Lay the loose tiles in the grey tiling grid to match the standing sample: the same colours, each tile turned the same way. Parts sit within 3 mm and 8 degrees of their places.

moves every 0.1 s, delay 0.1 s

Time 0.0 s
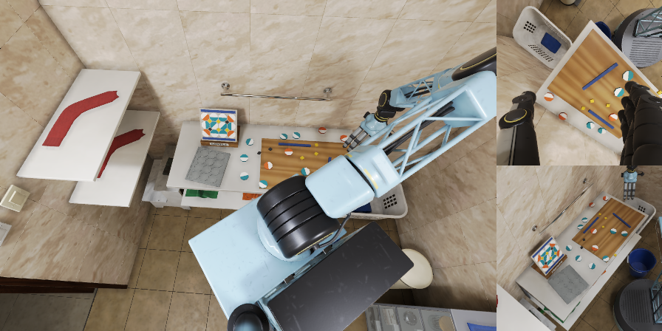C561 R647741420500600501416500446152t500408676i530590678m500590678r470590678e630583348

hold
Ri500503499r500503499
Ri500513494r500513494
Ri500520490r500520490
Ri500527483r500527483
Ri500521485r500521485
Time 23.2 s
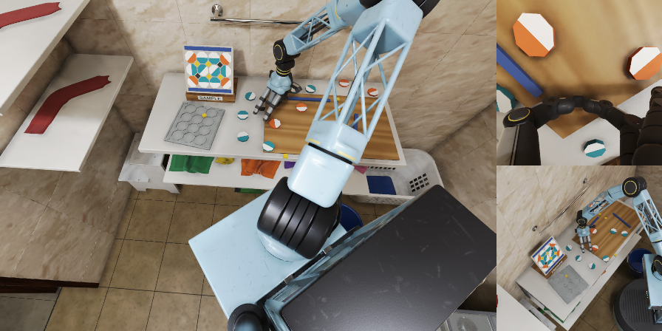C561 R537709453497600496431495428012t500480658i530621660m500515660r470621660e576558383

R500499500i500492506r500492506
Ri500492506r500492506
R500498500i500492505r500492505
R500498500
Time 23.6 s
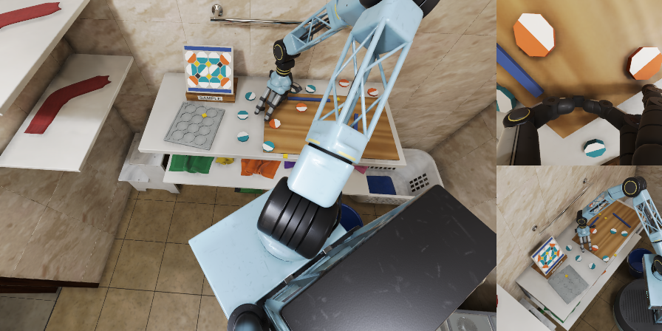C561 R537709453497600496431495428011t500481658i530612667m500515660r470612667e576558383

R500498500
Ri500498501r500498501
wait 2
R500498500t500502499m500496498
R499496499i500502499r500502499
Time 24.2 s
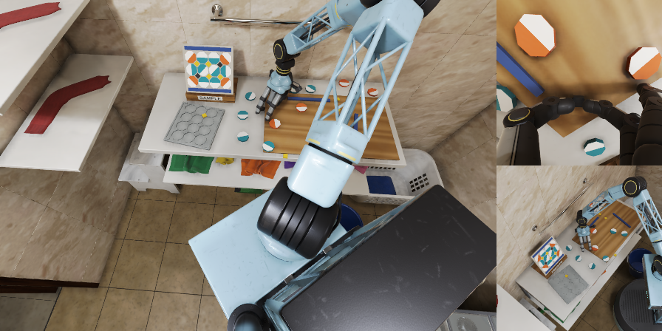C561 R537708453497600496431495428011t500481658i530606670m500515660r470606670e576557383

R495492499500501500500i500504498m500497499r500504498
R488489498i500505497r500505497
R476486496500502500500i500505497r500505497
R463484494499503500500t500501499i500504497r500504497
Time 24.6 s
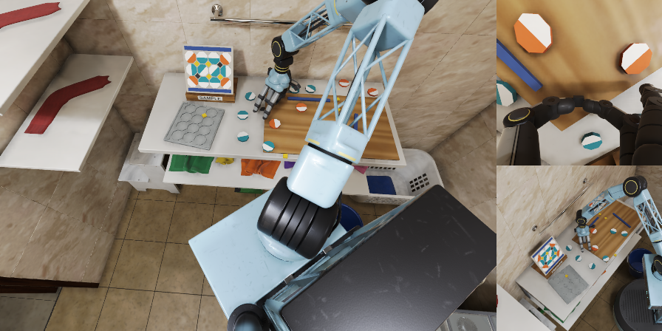C561 R533704452497600497430495429011t500481658i530610668m500515660r470610668e575555382

R447481491499504500500i500504497r500504497e473486502
R437481490500504500500i500503498r500503498
R432486489500505500500i500503498m500498499r500503498
R431492489500505500500
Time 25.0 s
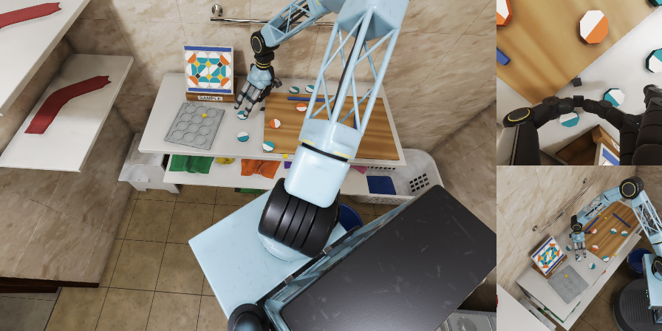C561 R511697449496600497426495433011t500480658i530615665m500515660r470615665e564549382

R431497489500505501500i500501499r500501499
R431499489500505501500
R431500489500505501500i500501499r500501499
R430503489500505500500e457506510
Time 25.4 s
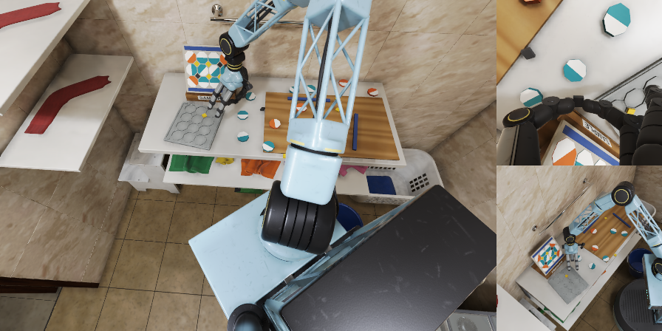C561 R483696445496600497421495439011t500480658i530616664m500515660r470616664e546547386

R431508489500505500500e456510511
R433513489500504501500
R438515490500504501500
R445514491501504501500
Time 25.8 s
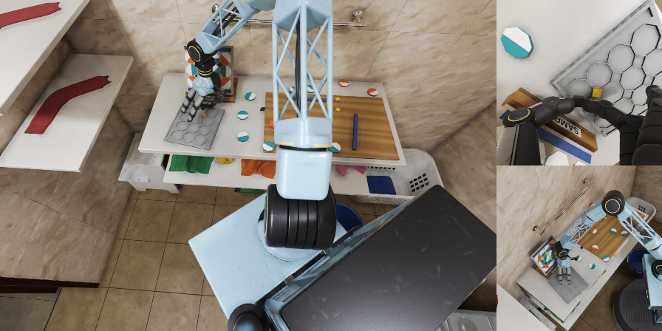C561 R455700440495600497417494444011t500480658i530617663m500515660r470617663e527551391

R457511493501503501500
R470508495501502500500
R483505497500501500500
R491503498
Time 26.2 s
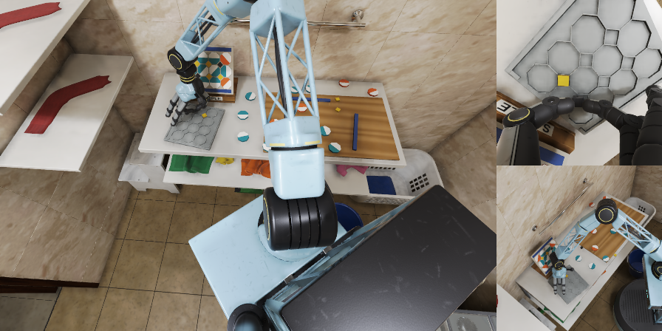C561 R438704437495600497415495448011t500480658i530617663m500515660r470617663e513556393

R497501499
R499500500
hold
R500500500
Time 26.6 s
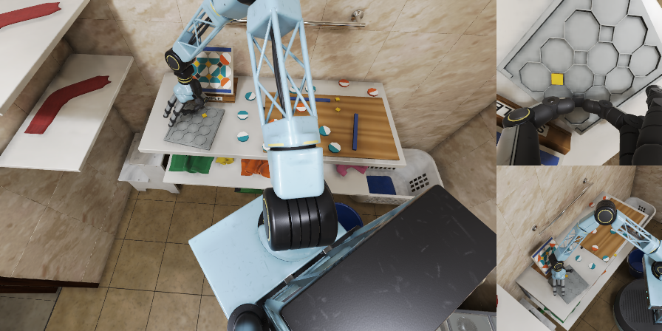C561 R437705437495600497415494448011t500480658i530617663m500515660r470617663e511557393

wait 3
R500501500
R500503500500499500500
R500504500
R500504500500499500500
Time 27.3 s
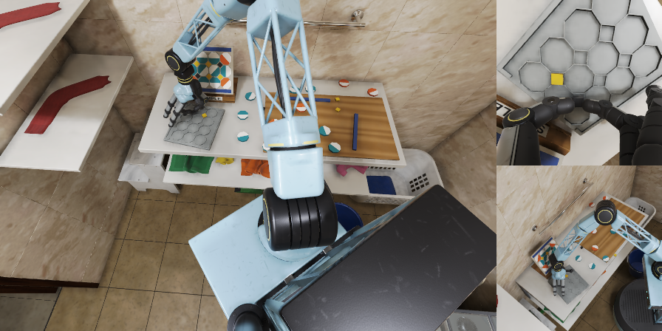C561 R437705437495600497415494448011t500480658i530617663m500515660r470617663e511557393

R500503500
R500503500
R500502500
R500502500
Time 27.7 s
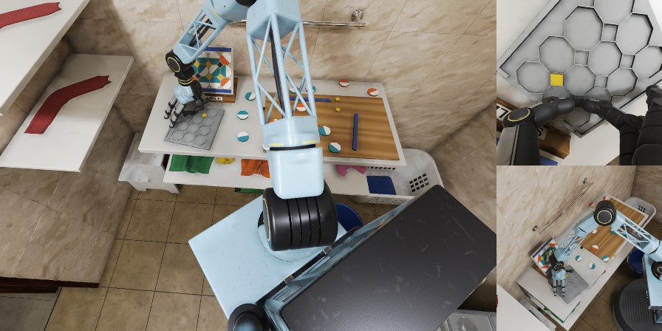C561 R437707437495600497415494447011t500480658i530617663m500515660r470617663e510558394

hold
hold
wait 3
Rt500501500m500499499
R500501500t500501500m500499500
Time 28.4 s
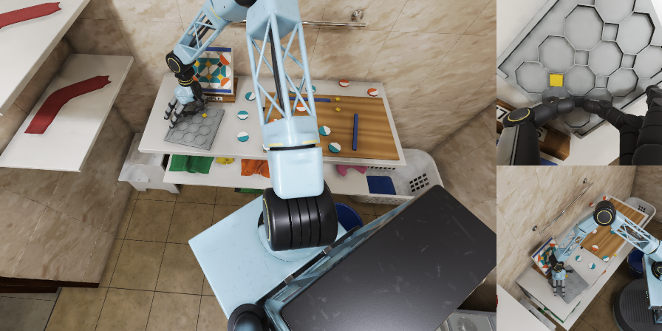C561 R437707437495600497415494447011t500480658i530617663m500515660r470617663e510558394

R500499500t500499500m500501500
R500497500
R500493500t500498500m500502500
R501490500t500499500i500504497m500502500r500504497
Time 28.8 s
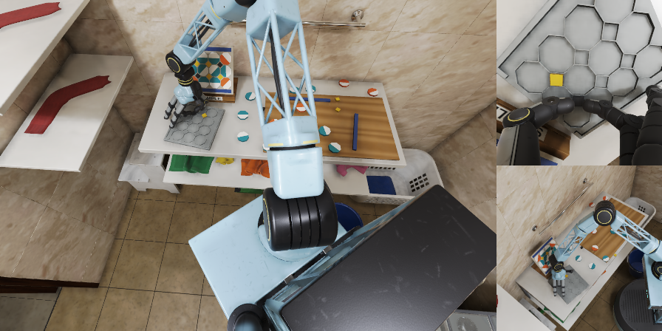C561 R437707437495600497415494447012t500480658i530617663m500515660r470617663e510558394

R505485500499499500500t500497500i500505496m500505500r500506496
R511482501498497499500t500498500i500506495r500506495
R522481503497494498500
R534483505495492497500i500503498r500502498
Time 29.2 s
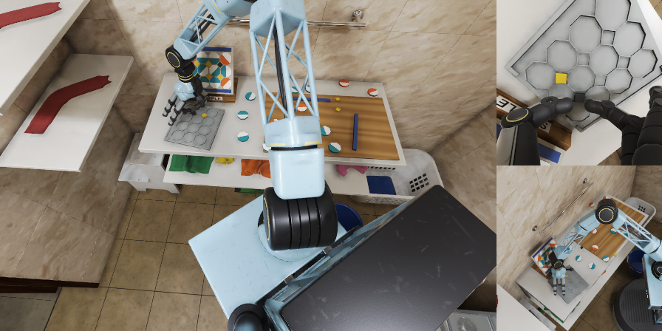C561 R439701438495600496417494445019t500478658i530622659m500520660r470622659e513555392

R548487508492489496500e535503504
R558492510491486494500e537508507
R563498510490485493500
R564500509491485493500
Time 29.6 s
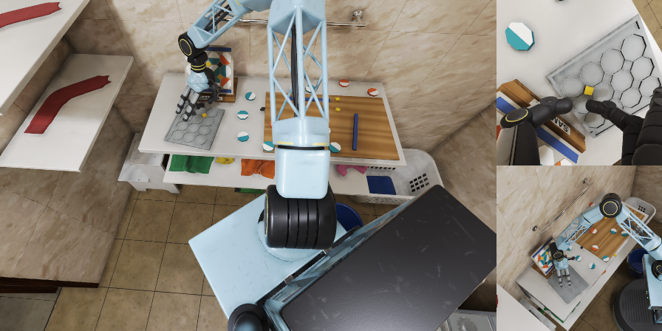C561 R457696440502599487426493434020t500477658i530625657m500521661r470624657e526555393

R564502509491485492500
R564504509492484491500
R564509510492484491500
R563514509493484491500e513515507
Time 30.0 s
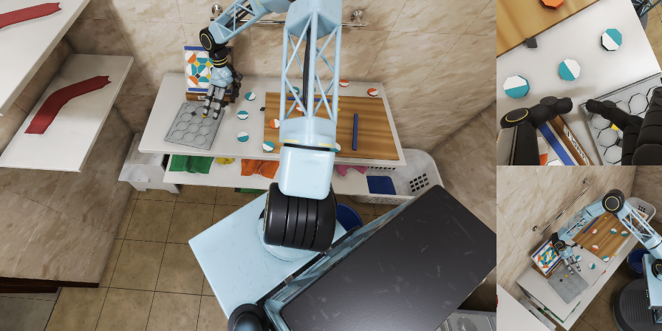C561 R483696443516596478441491420021t500477658i530624657m500521661r470624657e536558395

R558516508494486491500e511515507
R551516507495487491500e507513506
R539512505497490492500
R529510504498493494500
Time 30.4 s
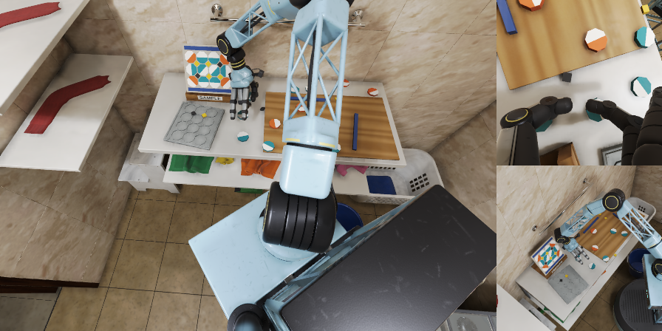C561 R508702446531591474458489410021t500477658i530624657m500521661r470624657e542563397

R518506503499496496500
R509504501500497498500
hold
hold
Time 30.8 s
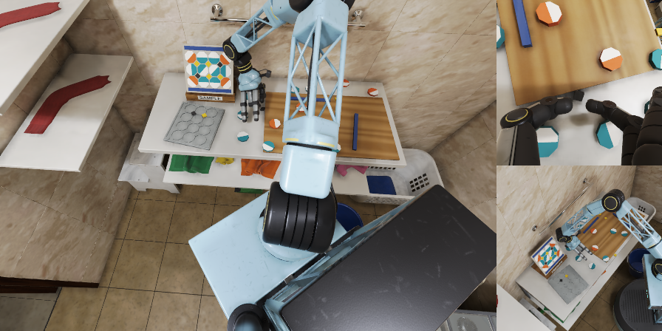C561 R516705448538589474464489407021t500477658i530624657m500521661r470624657e542565398

hold
hold
hold
R502506499499501499500
R503512499498501498500
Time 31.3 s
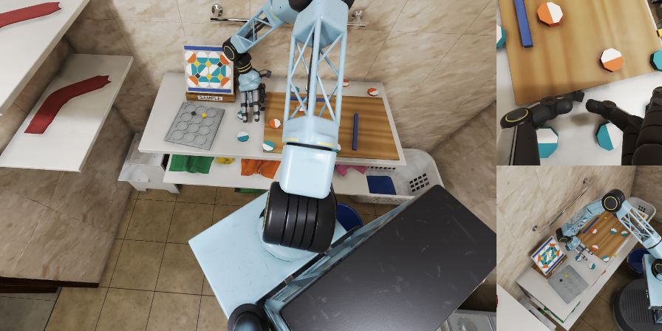C561 R516705448539589475465489407021t500477658i530624657m500521661r470624657e542565398

R504513498498501499500
R503509498t500502500m500498500
R503505498500500500500t500506500m500494500
hold
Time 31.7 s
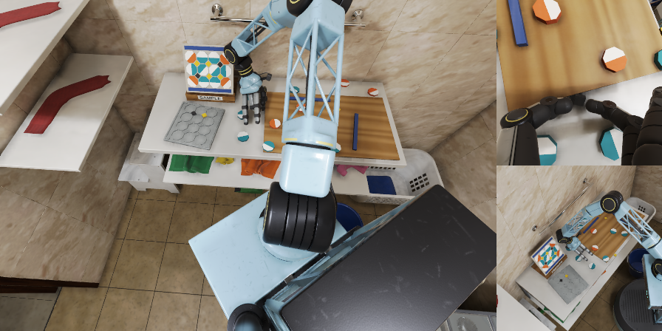C561 R518709447539588472463488408020t500477658i530624657m500521661r470624657e542568400

Rm500494500
R500500499t500504500m500494500
Rt500500499m500496498r500499501
Rt500501498i500496504m500495496r500494505
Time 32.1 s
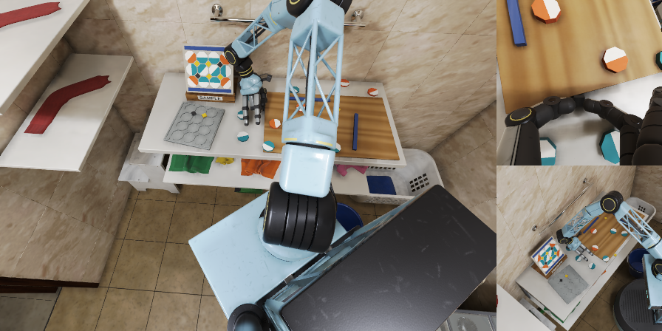C561 R518710447540588473463488408011t500482659i530624657m500516662r470624657e542569400

Ri500493506r500493506
Ri500492506m500496497r500492506
R500499500i500495504r500492506
Ri500498501r500492506
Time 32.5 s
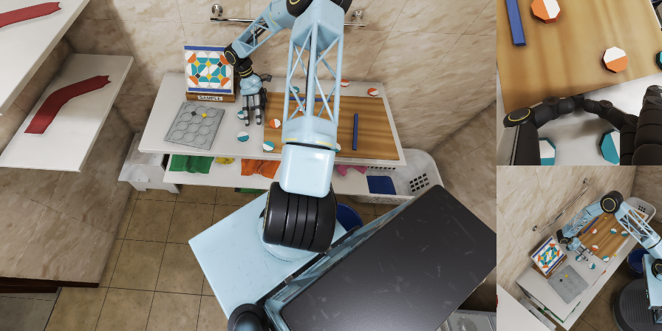C561 R518710447540588473463488408012t500481658i530616664m500515660r470617663e542569400

R499498501i500501499r500492505
R499498501r500493504
hold
hold
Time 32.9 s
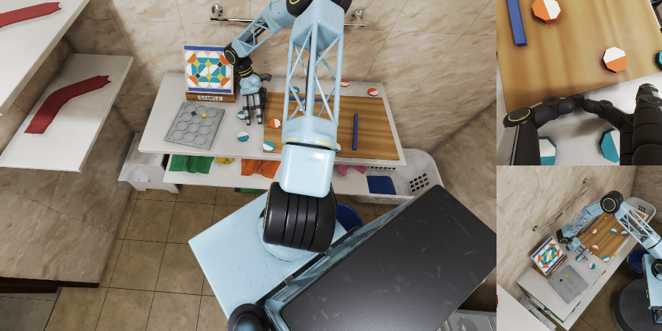C561 R518709447540588473463488408012t500481658i530610669m500515660r470607670e542569400

hold
R500498500t500501499m500497498
R499496499i500505496r500502499
R495492497500501501500i500506495m500498499r500504498
R489489495501503502500i500507495r500505497
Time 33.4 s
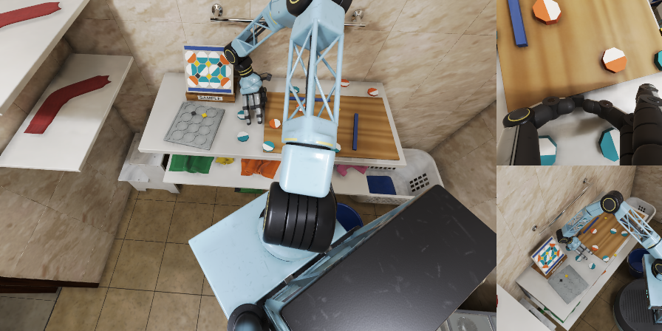C561 R518709447540588473463488408012t500480658i530610669m500515660r470606670e542568400

R480485490502506503500t500501499i500508494m500499499r500505497
R469483484503509505500r500505497e501483491
R456480477505512507500i500505496r500504497e501478488
R447479472506515509500m500499500r500503498
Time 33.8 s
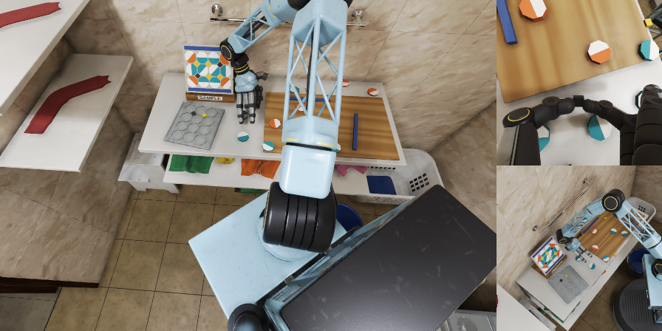C561 R510703443534590472457489411012t500480658i530615665m500515660r470613666e541563397

R442483469507516509500i500504497
R441488468507516509500r500502498
R441495468507516509500
R441501468508516509500t500501500i500501499m500498499r500502499e484484489
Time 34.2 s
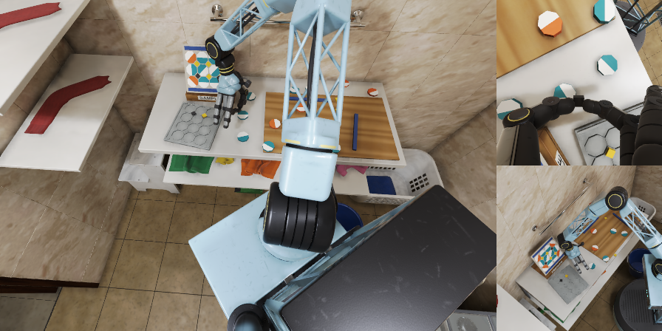C561 R486697431517596477440492421012t500480658i530619662m500515660r470616664e538552391

R441508468509516508500i500501499e477488491
R441513468509516508500e469489492
R446515470509514507500i500499500r500502498
R453514474508512506500
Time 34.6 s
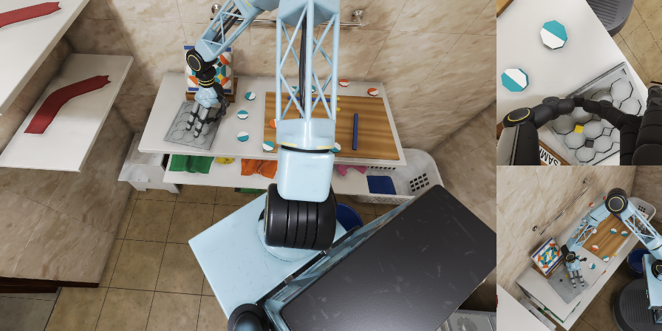C561 R462699418503599486424493436012t500480658i530620661m500515660r470618663e527546387

R463512480506510505500i500498501
R473508486505507504500
R484505491503504502500
R492503495502502501500
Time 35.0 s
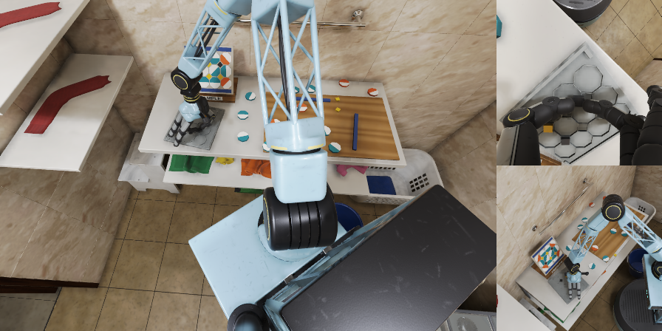C561 R446704410495600496416494447012t500480658i530618662m500515660r470616664e512543383

hold
R500501500
hold
hold
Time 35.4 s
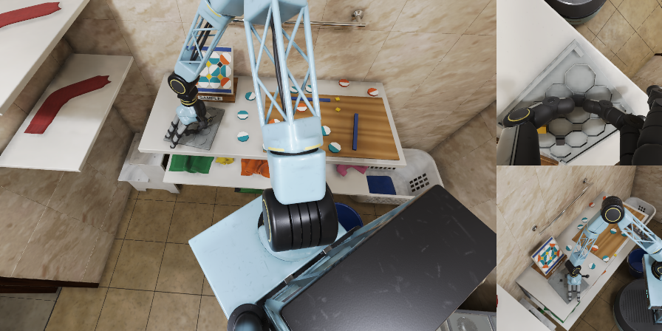C561 R443705409495600497415494448012t500480658i530618662m500515660r470616664e509542382

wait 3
R499501499500498500500
R498502499500496500500
R498503499500496500500
R499504500
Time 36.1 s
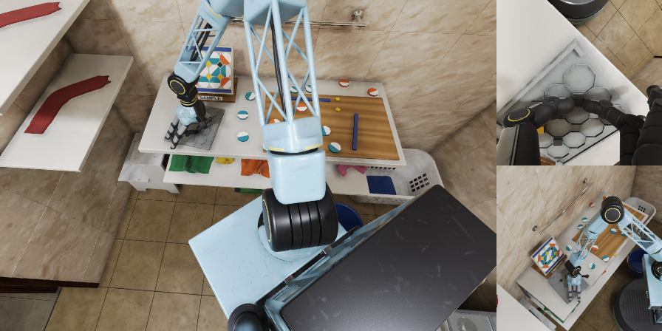C561 R443706409495600497417494445012t500480658i530618662m500515660r470616664e509543383

R500503500500499500500
R500502500
R500501500
R500502500
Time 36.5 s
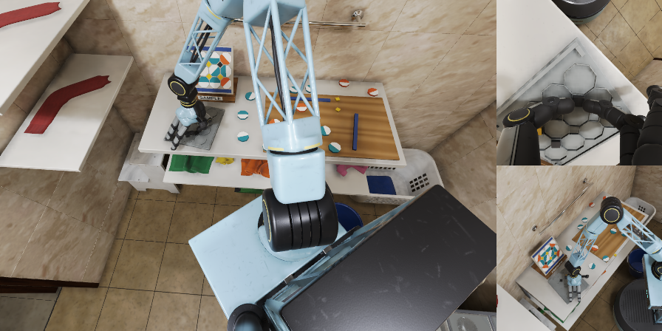C561 R443707408495600497417494444012t500480658i530618662m500515660r470616664e509544384

R500501500
hold
hold
hold
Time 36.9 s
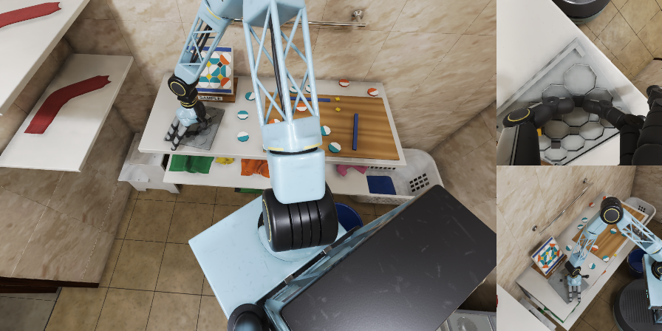C561 R443707408495600497417494444012t500480658i530618662m500515660r470616664e509544384

hold
R500501500t500501500m500499500r500502498
Rt500499500m500499500r500501500
R500500500m500501500
R500497500r500501499
R500493500t500498500i500502499m500504500r500503498
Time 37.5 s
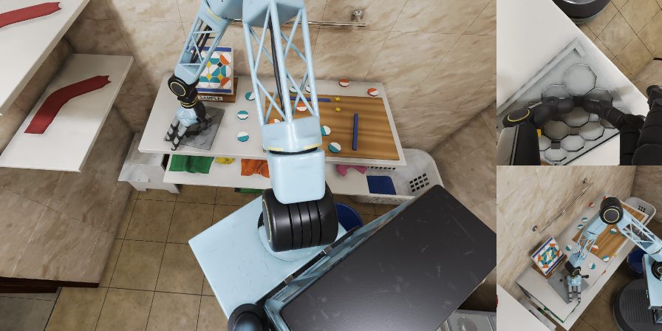C561 R443707408495600497417494444012t500480658i530618662m500515660r470616664e509544384

R501489500t500499500i500504497m500503500r500505496
R505486501500502500500t500498500i500505496m500504500r500506495
R511483503500504500500m500503500r500505495
R522481507500507500500i500503498r500504496
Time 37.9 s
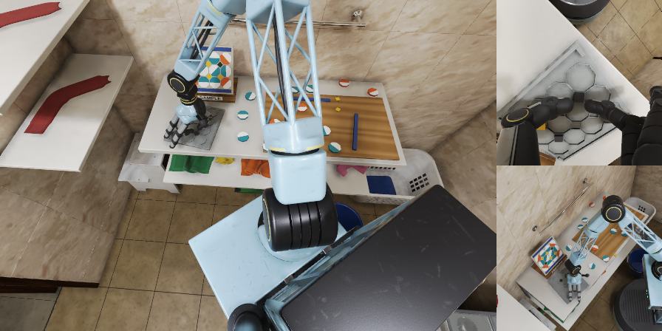C561 R444702409495600497416494446018t500478658i530622659m500519660r470621660e510542382

R533482511500510500500
R547488515499515500500i500501499
R557493517499519500500
R562497519500521500500e535491492
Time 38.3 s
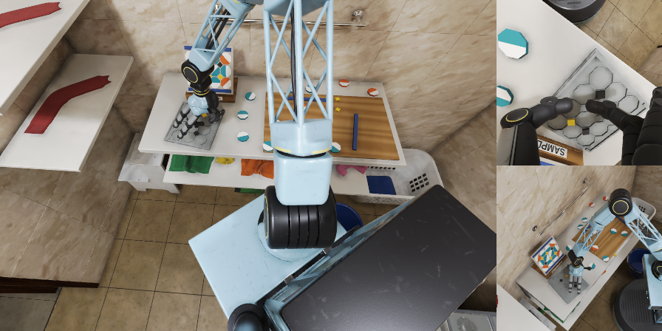C561 R460696414494600498408494461020t500477658i530624657m500521660r470624657e520535377

R563499519500521500500
R563501519500520499500
R563500520500520499500
R562500519500520499500
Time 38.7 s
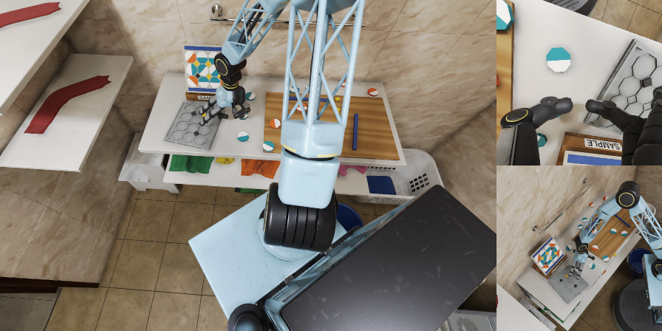C561 R485696421494600500401494489020t500477658i530625657m500521660r470624657e534532374

R562500519500521500500
R562500519500521500500
R562500519500520499500
R562500519500520499500
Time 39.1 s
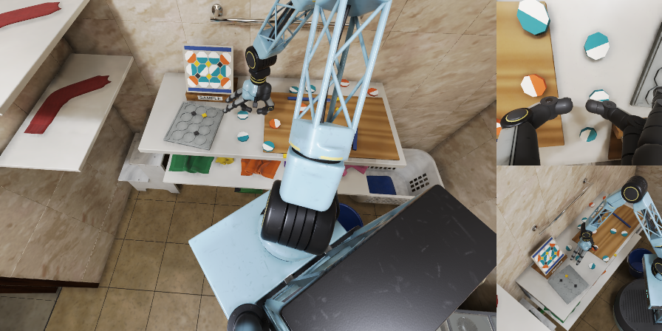C561 R511696429494600502402494519020t500477658i530625657m500521660r470624657e546531371

R562500519500520499500
R563500519500521499500
R563500519500520499500e528507498
R562500520500520500500e528508498
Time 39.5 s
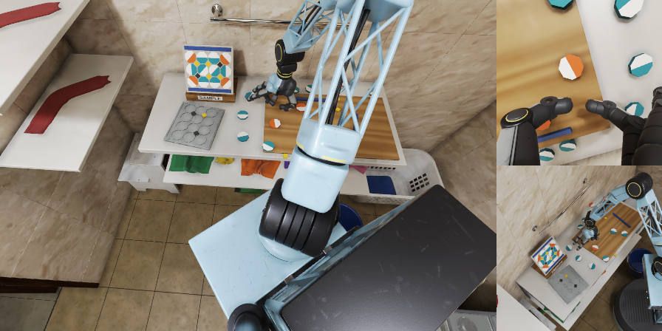C561 R537696437495600503412495547020t500477658i530625657m500521660r470624657e557533370

R562500520500520500500e525509499
R562500519500521499500e522510500
R562500519500521499500e521511501
R562500519500520499500
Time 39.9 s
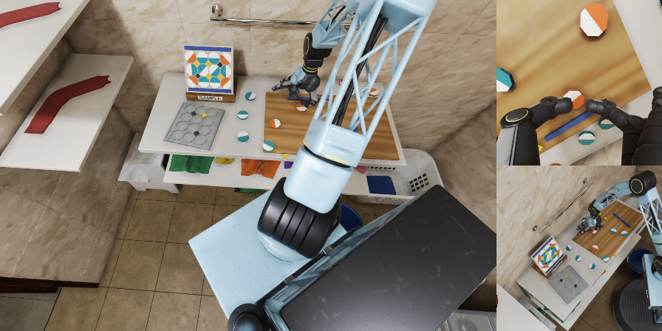C561 R563696445496600503429495571020t500477658i530625657m500521660r470624657e568537369

R562502519501520499500
R562505520501520499500
R561509519500520500500
R556512518500518500500
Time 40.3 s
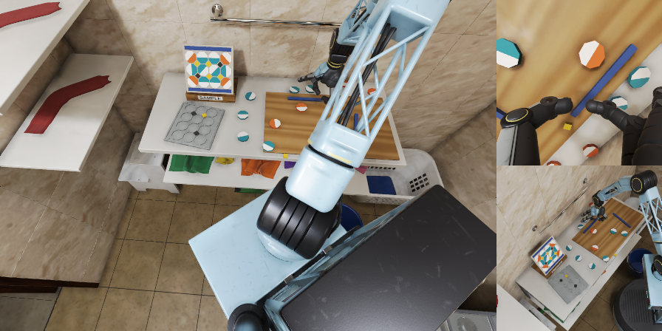C561 R589697453497600504453495588020t500477658i530625657m500521660r470624657e576543371

R550513515501516499500
R538511512501513499500
R527508508500509499500
R515505505500505499500
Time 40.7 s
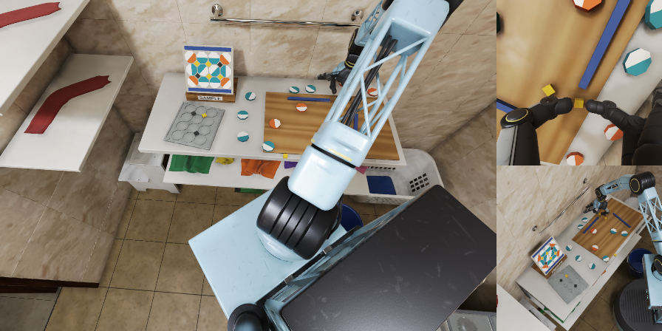C561 R608702459498600504473495596020t500477658i530625657m500521660r470624657e584553375

R507503502501503499500
R503501501
hold
hold
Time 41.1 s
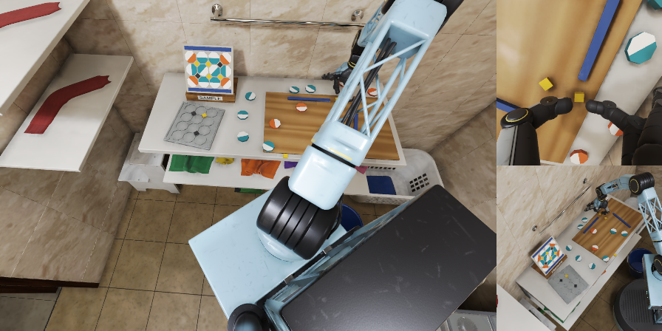C561 R611703460499600505477495597020t500477658i530625657m500521660r470624657e585555376

hold
hold
R500505501
R501511502500499500500
R501513502
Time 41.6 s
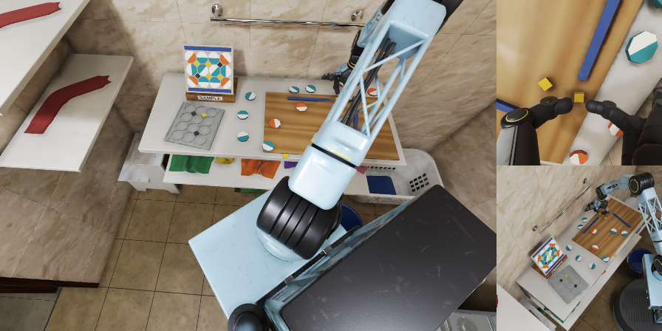C561 R611705460499600505476495597020t500477658i530625657m500521660r470624657e585556377

R500511501t500502500m500498500
R500506500t500505500m500495500
R500503500t500505500
Rt500504500m500495500
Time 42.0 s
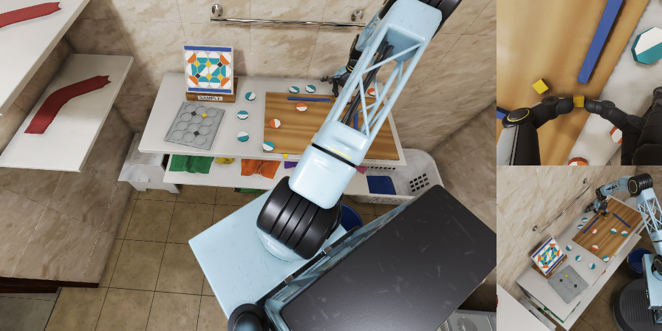C561 R612709461499600505476495597015t500480658i530625657m500518660r470624657e586559378

Rt500504500m500495500
Rt500500499i500499501m500498499r500500501
Rt500501498i500494505m500496497r500495504
Ri500493506r500493506
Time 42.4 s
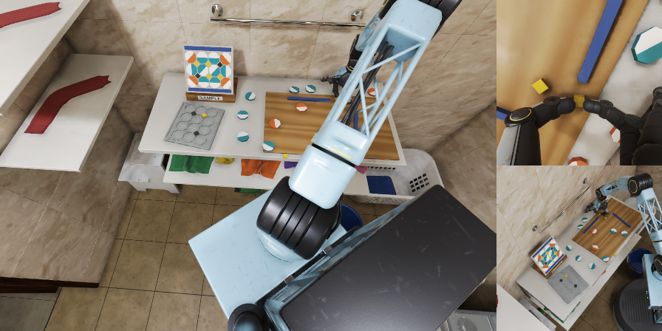C561 R612709461499600505476495597011t500481659i530624657m500516661r470624657e586559378

Rt500503498i500492506m500495498r500492506
Rt500503499i500492506r500492506
R500499500i500492506r500492506
R500498500i500492505r500493505
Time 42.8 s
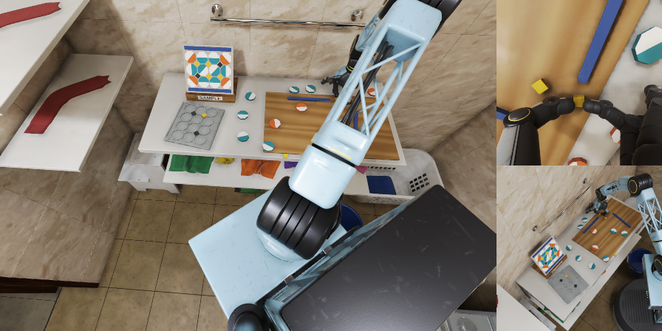C561 R612709461499600505476495597012t500481658i530614665m500516660r470615665e586559378

R500497500i500493505r500493505
hold
hold
hold
